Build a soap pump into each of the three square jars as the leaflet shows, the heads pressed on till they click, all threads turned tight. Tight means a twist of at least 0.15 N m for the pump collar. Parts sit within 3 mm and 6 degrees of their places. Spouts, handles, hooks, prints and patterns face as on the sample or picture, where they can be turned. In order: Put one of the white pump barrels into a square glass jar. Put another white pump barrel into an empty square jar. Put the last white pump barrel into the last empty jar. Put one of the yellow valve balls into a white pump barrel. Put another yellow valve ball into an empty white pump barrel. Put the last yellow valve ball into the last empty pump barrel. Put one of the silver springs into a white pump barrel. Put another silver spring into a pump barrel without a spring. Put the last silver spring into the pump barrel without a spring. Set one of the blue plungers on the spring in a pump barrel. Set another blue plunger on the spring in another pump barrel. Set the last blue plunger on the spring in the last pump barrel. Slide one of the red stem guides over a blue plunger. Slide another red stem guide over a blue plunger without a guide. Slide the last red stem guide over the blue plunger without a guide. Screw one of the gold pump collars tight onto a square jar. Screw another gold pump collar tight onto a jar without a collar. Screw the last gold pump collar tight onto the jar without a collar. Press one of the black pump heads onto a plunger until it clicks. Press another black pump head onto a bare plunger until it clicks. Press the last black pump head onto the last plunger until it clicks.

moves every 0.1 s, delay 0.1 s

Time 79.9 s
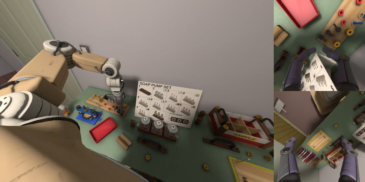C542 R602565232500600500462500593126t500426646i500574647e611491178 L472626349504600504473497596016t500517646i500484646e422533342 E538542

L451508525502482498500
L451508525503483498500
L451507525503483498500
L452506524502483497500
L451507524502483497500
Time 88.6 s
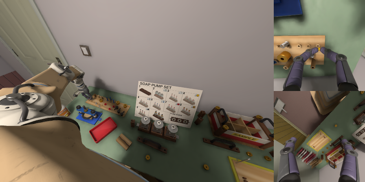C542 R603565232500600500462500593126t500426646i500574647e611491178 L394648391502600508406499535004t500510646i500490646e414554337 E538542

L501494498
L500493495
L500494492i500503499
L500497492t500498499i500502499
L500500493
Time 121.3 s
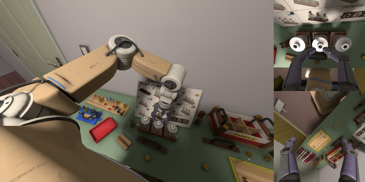C542 R602565232500600500462500593126t500426646i500574647e610491178 L531617321498600500596502473018t500518646i500483647e484524333 E538542

L455491523500484499500e457486519
L448502526501479499500
L448507526501475499500
L447509527501471499500
L448509526501469499500
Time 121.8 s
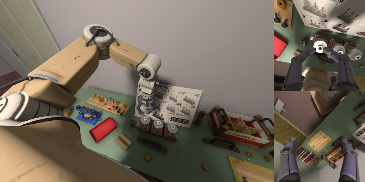C542 R602565232500600500462500593126t500426646i500574647e610491178 L508616334500600501600500508018t500518646i500483647e458523343 E538542

L447509526501467499500
L449509526501466498500
L449509526501464497500
L448508527501461497500
L449508526501461497500
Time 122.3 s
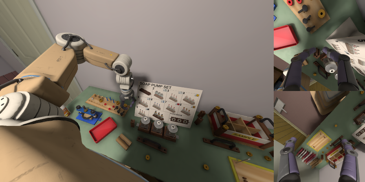C542 R602565232500600500462500593126t500426646i500574647e611491178 L482621348503600503576496565018t500518646i500483647e429530343 E538542

L449508526501461496500
L449508526501461496500
L448508527500460496500
L448509526500461496500
L449508525500463496500
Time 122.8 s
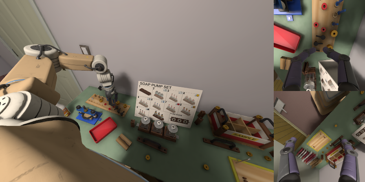C542 R602565232500600500462500593126t500426646i500574647e611491178 L458626361507600506521493597018t500518646i500483647e409536336 E538542

L449508526500463495500
L449508526500465495500
L450508526500468496500
L449508526500470496500
L449508526500472496500
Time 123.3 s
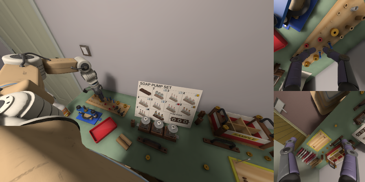C542 R603565232500600500462500593126t500426646i500574647e611491178 L429632377510599510453496588018t500518646i500483647e397540327 E538542

L450507525500476496500
L452508525501480497500
L456509523501485498500
L464510519501490499500
L477509512
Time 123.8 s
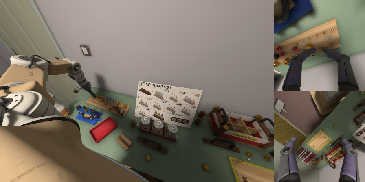C542 R603565232500600500462500593126t500426646i500574647e611491178 L406636389513598514425500566018t500518646i500483647e400542330 E538542

L488506506
hold
hold
hold
hold
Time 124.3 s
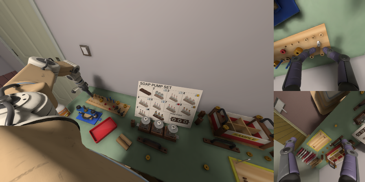C542 R603565232500600500462500593126t500426646i500574647e611491178 L400640393512598515423500563018t500518646i500483647e405546333 E538542

hold
L502498498
hold
hold
L500498498
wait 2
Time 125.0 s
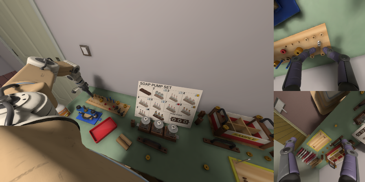C542 R603565232500600500462500593126t500426646i500574647e611491178 L400640392512598515423500563018t500518646i500483647e405545333 E538542

L500501498500499500500
L500505498
L501509498
L501512498
L501511498
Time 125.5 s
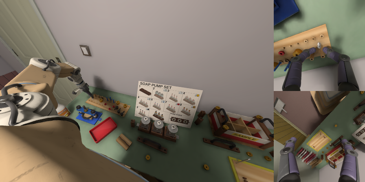C542 R603565232500600500462500593126t500426646i500574647e611491178 L400643392512598514422500563018t500518646i500483647e405547333 E538542

L500507498
L500503498
hold
hold
Lt500496500i500504500
Lt500495500i500506500
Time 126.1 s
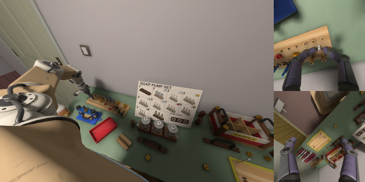C542 R603565232500600500462500593126t500426646i500574647e611491178 L400646392512598515422500563018t500518646i500483647e407549333 E538542

Lt500495500
Lt500495500i500506500
Lt500497500i500503500
Lt500497498i500506497
Lt500494497i500511495
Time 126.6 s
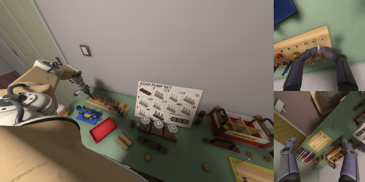C542 R603565232500600500462500593126t500426646i500574647e611491178 L400646392512598515422500563008t500512647i500487648e406549333 E538542

Lt500491496i500514493
hold
hold
L500492499i500512495
L502485498
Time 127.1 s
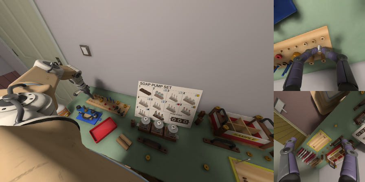C542 R603565232500600500462500593126t500426646i500574647e611491178 L400646392512598515422500563006t500512646i500489646e406549333 E538542

L512477493
L524472486500501500500
L537474479500503500500
L545480475500505500500
L549485475499506500500
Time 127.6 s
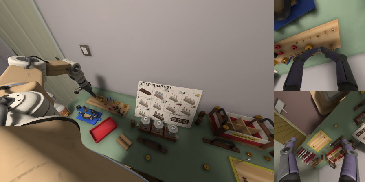C542 R603565232500600500462500593126t500426646i500574647e611491178 L412635386512598515424500565006t500512646i500489646e398542328 E538542

L550486474499506500500
L549488474499507499500
L549487473500508499500
L550487473500508499500
L549487474499508499500
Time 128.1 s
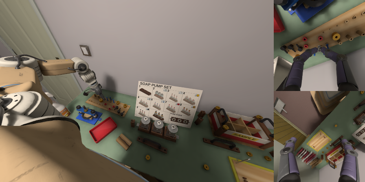C542 R603565232500600500462500593126t500426646i500574647e611491178 L437629373513598514432499574006t500512646i500489646e395541325 E538542

L550488474499510500500e517494516
L549488475499510500500e521493518
Re499500501 L550487474499510499500e525492519
L548488474499510499500
L549487474500510500500
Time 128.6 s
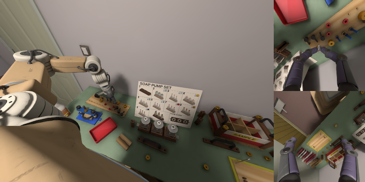C542 R603565232500600500462500593126t500426646i500574647e611490178 L462623360516598510446500584006t500512646i500489646e404538332 E538542

L550487474500510500500
L548487474499510500500
L548487474499510499500
L549487474500510499500e548488513
L549488474500510499500
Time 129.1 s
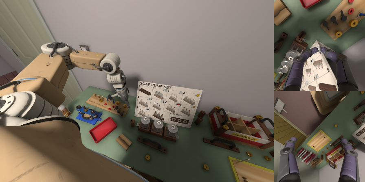C542 R602565232500600500462500593126t500426646i500574647e610490178 L491616346518598507463500593006t500512646i500489646e428533343 E538542

L547488474500510500500
L548487474500510500500
L548487475499509500500
L549487475499509499500e551489495
L549487474500508499500e552484490
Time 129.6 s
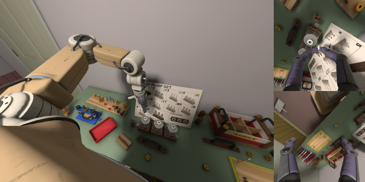C542 R602564232500600500462500593126t500426646i500574647e610490178 L513611334518598504478500598006t500512646i500489646e449528345 E538542

L548487474500508499500e550483486
L548488474500507500500e551489482
L548488475500507499500e547493480
L549492474500506499500e546495477
L546498476500505499500e544501475
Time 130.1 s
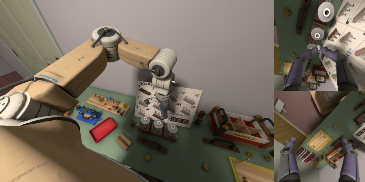C542 R602565232500600500462500593126t500426646i500574647e610491178 L539606321518598502492500600006t500512646i500489646e475522337 E538542

L537512481500504499500
L525525486500503499500
L512526493
L503519497
L499508500
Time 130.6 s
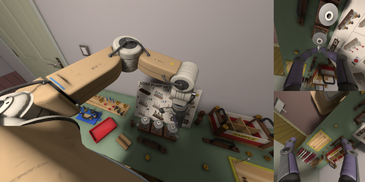C542 R602565232500600500462500593126t500426646i500574647e610490178 L554615313518598500497500600006t500512646i500489646e492527328 E538542

hold
hold
L498499500
hold
L497502500501500501500
L497505500501500502500
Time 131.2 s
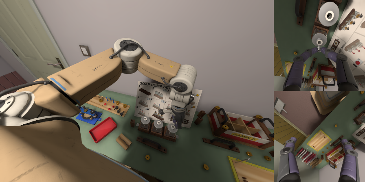C542 R602565232500600500462500593126t500426646i500574647e610490178 L554617313518598501497500600006t500512646i500489646e492529328 E538542

L498507499501500502500
L498507499501500502500
hold
Lt500490496i500511496
L498499500
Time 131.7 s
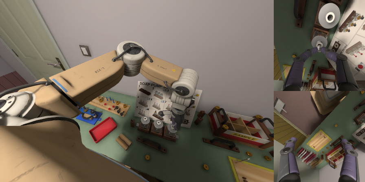C542 R602565232500600500462500593126t500426646i500574647e610490178 L553620313516599502497498600006t500512646i500489646e494531326 E538542

hold
hold
Lt500492496i500513494
L498499500
L497499500
hold
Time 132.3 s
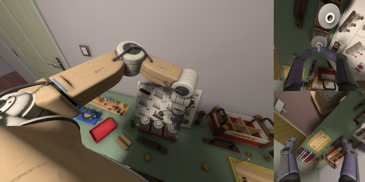C542 R602565232500600500462500593126t500426646i500574647e610490178 L553620313516599502497498600006t500511645i500489647e494531326 E538542

L498499500
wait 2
L499499500
L499500500
L499503500
L499505499
L499505499
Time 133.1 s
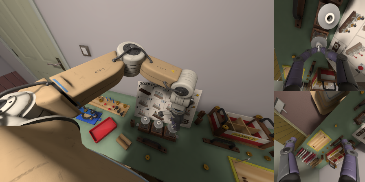C542 R602565232500600500462500593126t500426646i500574647e610490178 L553621314516599502497498600006t500511645i500489646e494532327 E538542

L499503499
L498503500
hold
hold
hold
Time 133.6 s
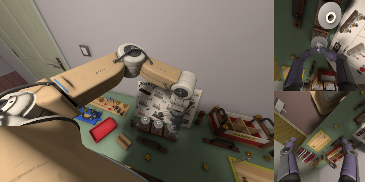C542 R602565232500600500462500593126t500426646i500574647e610490178 L553622314516599502497498600006t500510645i500488647e494532327 E538542

hold
L497498500
L498494500
L498489500
L499484499
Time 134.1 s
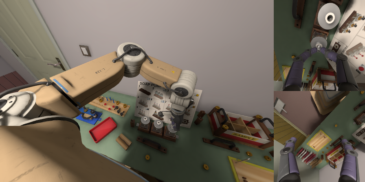C542 R602565232500600500462500593126t500426646i500574647e610490178 L553621314516599502497498600006t500511645i500488647e494532327 E538542

L500485499
L501490499
L501495499
hold
hold
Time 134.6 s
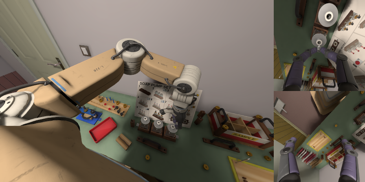C542 R602565232500600500462500593126t500426646i500574647e610490178 L554616313516599502497498600006t500511645i500488647e494529326 E538542

hold
L496501501498500500500
L494504502496500500500
L495507502
L497508500
L499507499
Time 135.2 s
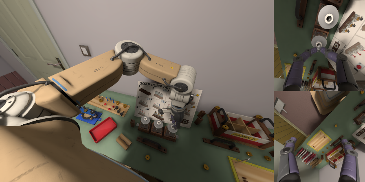C542 R602565232500600500462500593126t500426646i500574647e610490178 L553619314516599499497502600006t500511645i500488647e493530328 E538542

L499507499
L499507500
L498506500
L498503500
Lt500494498i500514495
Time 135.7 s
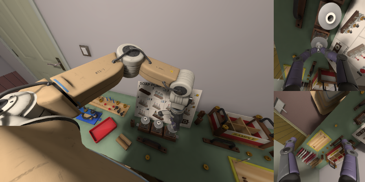C542 R602565232500600500462500593126t500426646i500574647e610490178 L553622314516599499497502600006t500510645i500488646e493533328 E538542

hold
hold
L497499500
L497497500
L497497500501500498500
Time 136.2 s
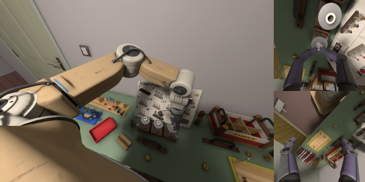C542 R602565232500600500462500593126t500426646i500574647e610490178 L553622314516599499497502600006t500511645i500488647e493533328 E538542

L498496500501500495500
L499496499501500494500
L499496499501500494500
L499497499501500496500
hold
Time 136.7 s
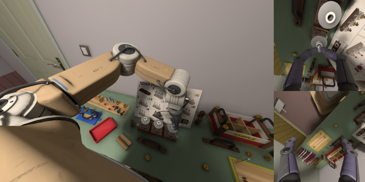C542 R602565232500600500462500593126t500426646i500574647e610490178 L553621314523597500497500600006t500512646i500489647e490533330 E538542

hold
hold
L498500499
L497500499
L497500499
hold
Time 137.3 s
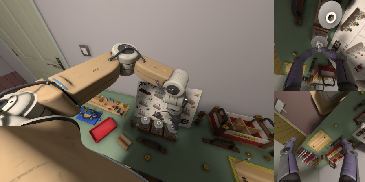C542 R602565232500600500462500593126t500426646i500574647e610490178 L553621314524597501497500600006t500512646i500489647e489533331 E538542

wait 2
L499500500
L499502500
L499503500
L499503499
hold
